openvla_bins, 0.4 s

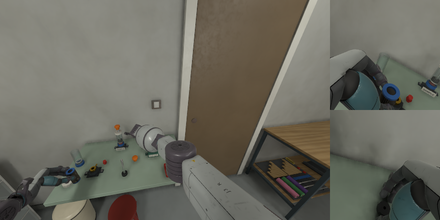R -183 304 973, 0 91 42, 27 -40 87, 39, tips 21 27 154, 34 88 154, 9 87 155. L -504 341 580, 47 32 82, 79 27 -55, 28, tips 21 -31 153, 30 -81 154, 6 -78 154. Camera 707, 0 -91 -42

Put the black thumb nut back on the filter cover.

128 128 128 128 128 128 81 128 129 128 128 128 128 128 128 128 128 128 128 128 128 128 28 128 128 128 128 128 128 128 128 128
